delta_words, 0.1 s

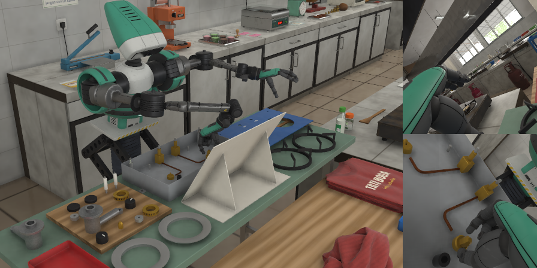R 26 829 1729, 0 100 0, -98 0 19, 15, tips 15 26 125, 15 68 125, 6 43 74, -10 40 66, -21 39 59. L 390 649 2036, 68 71 -19, -68 71 18, 96, tips 15 12 123, 21 -106 124, 4 -106 125, -13 -107 122, -28 -104 102. Base. Camera 872, 0 40 92, 100 0 0

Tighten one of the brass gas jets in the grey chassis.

R right 0 tipaway 0 close 8t500506500i500495500m500500500r500500500l500500499 L right 0i500500500m500500500 B500500500
